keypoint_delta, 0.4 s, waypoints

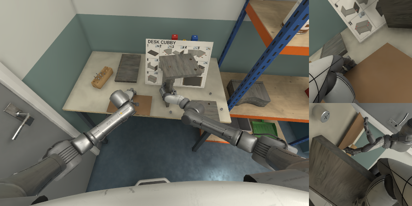R 72 657 561, -17 1 99, -99 0 -17, 11, tips 16 34 134, 25 61 135, 7 61 135, -11 61 131. L -148 784 517, 0 100 -1, -10 -1 -99, 104, tips 6 35 118, 25 -131 122, 7 -134 120, -12 -130 121. Base. Head -5 56. Camera 1585, 0 83 56, 100 0 0

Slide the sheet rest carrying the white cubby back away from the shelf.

R499502500489498498510498501t502556464i493466480m499485492r500490496 L433504493499499498499500498t499495503i499503502m499502501r501502501 B500500500
